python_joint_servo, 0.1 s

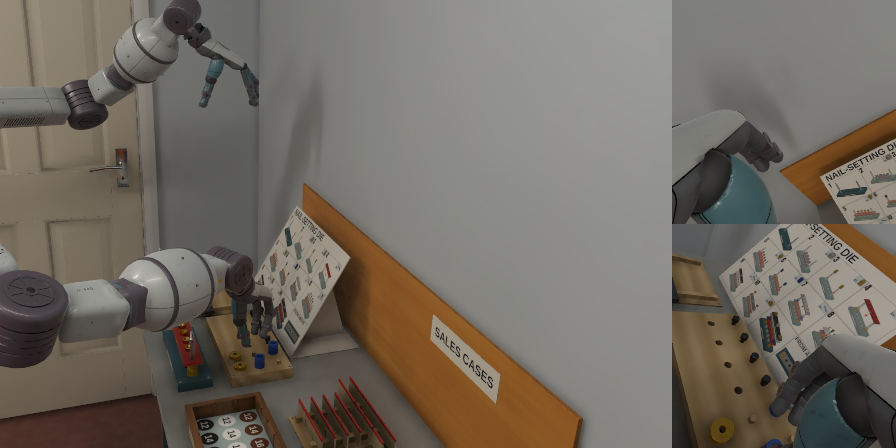R joints 56 58 -57 95 69 -45 -4, 710 -312 113, 3 2 -100, 82 57 3, 30, tips 22 33 153, 34 83 155, 9 83 155. L joints 93 29 -47 90 50 -103 41, 800 131 587, 0 0 -100, -100 0 0, 119, tips 22 14 152, 30 -130 154, 6 -130 154. Torso joints 547. Base. Camera 236 -1608 888, 44 83 -34, 89 -45 5
right.servo_j([0.972, 1.009, -0.998, 1.659, 1.210, -0.793, -0.077])
right.gripper.move(0.030)
right.move_thumb(0.022, 0.033, 0.153)
right.move_index(0.034, 0.083, 0.155)
right.move_middle(0.009, 0.083, 0.155)
left.servo_j([1.624, 0.498, -0.815, 1.567, 0.867, -1.798, 0.713])
left.gripper.move(0.119)
left.move_thumb(0.022, 0.014, 0.152)
left.move_index(0.030, -0.130, 0.154)
left.move_middle(0.006, -0.130, 0.154)
torso.move(0.547)
base.move(0.000, 0.000, 0.000)

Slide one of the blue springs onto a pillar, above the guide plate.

right.servo_j([0.974, 1.003, -0.998, 1.644, 1.217, -0.792, -0.090])
right.gripper.move(0.031)
right.move_index(0.034, 0.084, 0.155)
right.move_middle(0.009, 0.084, 0.155)
